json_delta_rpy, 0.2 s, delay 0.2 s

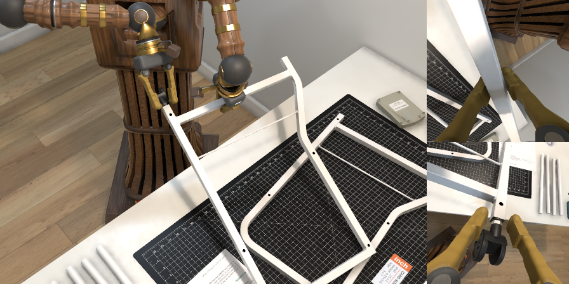R 442 100 1025, 56 29 -78, 61 -78 15, 30. L 395 248 976, -39 -11 -91, -76 -53 39, 11. Camera 1299 252 1878, -65 -2 -76, -5 100 1

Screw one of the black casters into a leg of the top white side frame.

{"right": {"position": {"x": -0.1, "y": 0.0, "z": -0.3}}, "left": {"grip": 0.00}}
